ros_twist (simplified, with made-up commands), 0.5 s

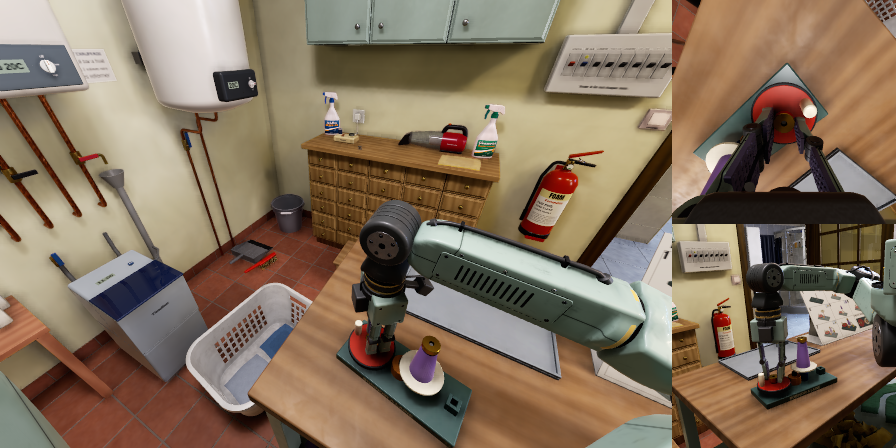R 513 113 907, 0 0 -100, 78 63 0, 26. Base. Camera 233 43 1356, 72 40 -57, 49 -87 0

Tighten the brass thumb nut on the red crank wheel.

twist: {linear: {x: -0.008, y: -0.001, z: -0.007}, angular: {x: 0.00, y: -0.01, z: -2.22}}
gripper: {position: 0.018}
cmd_vel: {linear: {x: 0.000, y: 0.000}, angular: {z: 0.000}}
